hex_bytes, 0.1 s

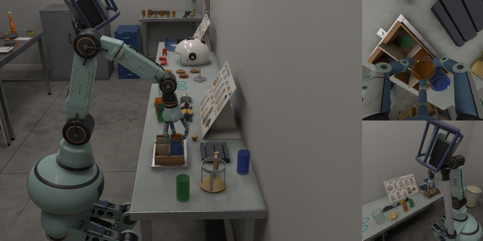R -32 782 1407, 11 99 -2, 28 -5 -96, 45, tips 0 -30 146, 27 16 146, -26 15 146. Base. Camera 878, -1 45 89, 100 1 0

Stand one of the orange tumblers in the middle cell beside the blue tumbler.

7F77F7805800800800C86800800800800800800800800800800800800
